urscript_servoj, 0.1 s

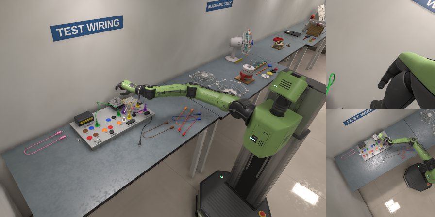R joints 8 79 76 -49 67, 484 -783 172, 24 -70 -67, 46 -53 72, 15, tips 15 26 124, 15 67 125, 7 44 75, -10 40 66. Torso joints 469. Base. Camera 1034 284 957, -53 -60 -61, -79 61 9
servoj([0.1417, 1.3786, 1.3261, -0.8623, 1.1641])
rq_move(216)
set_thumb([0.015, 0.026, 0.124])
set_index([0.015, 0.067, 0.125])
set_middle([0.007, 0.044, 0.075])
set_ring([-0.010, 0.040, 0.066])
set_torso([0.469])
set_base([0.000, 0.000, 0.0000])

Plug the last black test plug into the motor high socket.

servoj([0.0799, 1.3999, 1.3399, -0.6930, 1.2763])
set_thumb([0.015, 0.025, 0.124])
set_middle([0.007, 0.044, 0.074])
set_base([0.000, 0.000, -0.0002])
